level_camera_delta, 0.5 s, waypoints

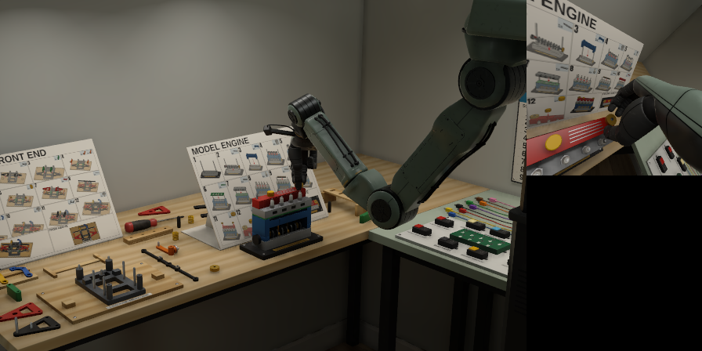R 100 658 2115, 0 100 0, 10 0 100, 31, tips 19 31 148, 31 81 150, 8 81 150, -13 48 75. Base. Camera 1648, 0 29 96, 100 0 0

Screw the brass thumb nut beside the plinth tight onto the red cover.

R500500500499415500501t500500500i500500500m500500500r500500503 B500500500
